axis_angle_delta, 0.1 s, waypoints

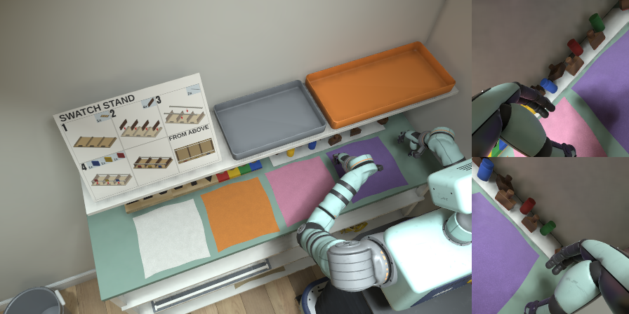R 437 -298 133, -1 0 -100, 100 0 -1, 51, tips 13 8 105, 18 72 106, 4 72 105. L 439 -26 135, 0 1 -100, -100 -1 0, 51, tips 13 -8 105, 18 -72 106, 4 -72 105. Base. Camera -151 553 1449, 51 -15 -85, -34 -94 -4

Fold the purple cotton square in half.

right position: 1.2 0.3 -2.2; rotation: -0.05 -1.00 -0.07 0.3; gripper: 3.5; thumb: 0.0 0.2 0.0; index: 0.0 -0.1 0.0; middle: 0.0 -0.2 0.0
left position: 1.1 -2.8 -2.3; rotation: -0.85 -0.04 -0.52 0.7; gripper: 4.3; thumb: 0.0 -0.9 -0.1; index: 0.0 0.6 -0.1; middle: 0.0 0.4 -0.1
base: 0.0 0.1 0.0
